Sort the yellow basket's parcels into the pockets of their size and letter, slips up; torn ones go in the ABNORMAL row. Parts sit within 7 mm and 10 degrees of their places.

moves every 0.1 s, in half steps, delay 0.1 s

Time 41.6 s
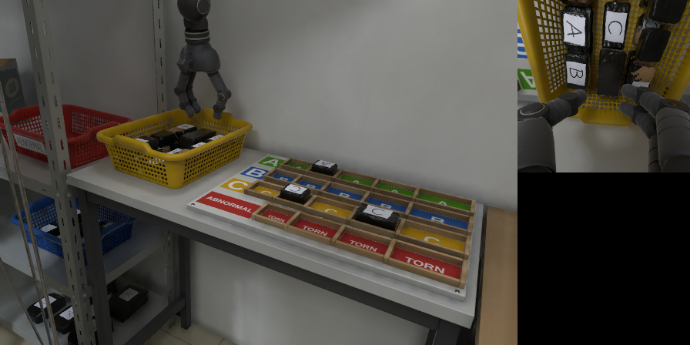C523 R467569516508599515413500549052t500462677i515537678m485537678e538448438

hold
R498498501500500500500
hold
R497498499
hold
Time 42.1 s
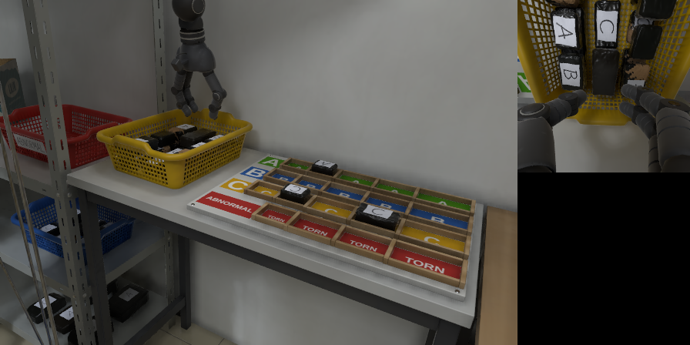C523 R465569517509598516415500552052t500462677i515537678m485537678e537448440

hold
R497498499
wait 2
R497514499
R497530499e494516502
R497542499
R496542501
R496540499
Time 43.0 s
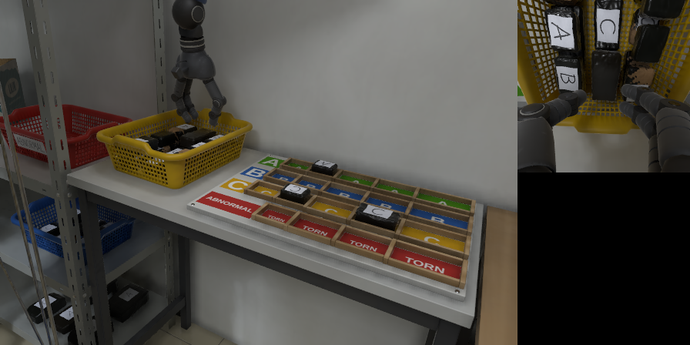C523 R465574517509598515415500552052t500462677i515537678m485537678e536451440

R496534499
R497528499499500498500
R497522499t500504500i500495500m500496500
R498512501t500512500i500487500m500488500
Rt500512500i500492500m500488500
